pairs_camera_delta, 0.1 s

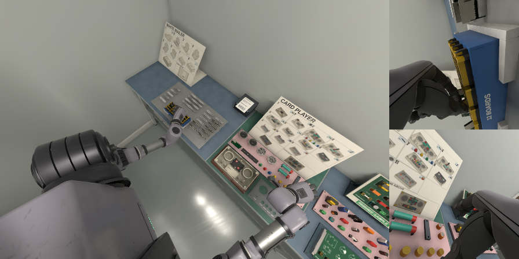R 488 284 674, 39 37 84, 89 -40 -24, 96, tips 15 -12 123, 26 105 124, 5 106 125, -16 106 122, -40 102 103. L -130 -131 929, -53 -54 66, -80 56 -19, 0, tips 24 -35 127, 21 -54 124, 5 -36 73, -11 -33 67, -26 -32 63. Base. Camera 869, 0 -43 -90

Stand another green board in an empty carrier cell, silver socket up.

R: position x=+0 y=+0 z=+0 | L: position x=+0 y=+0 z=+0 rotation rx=-0.1 ry=+0.0 rz=+0.0 thumb thumb_x=+1 thumb_y=+0 thumb_z=-2 index index_x=+0 index_y=-3 index_z=+0 middle middle_x=+0 middle_y=+1 middle_z=+0 ring ring_x=+0 ring_y=+0 ring_z=+0 little little_x=+0 little_y=+0 little_z=-1
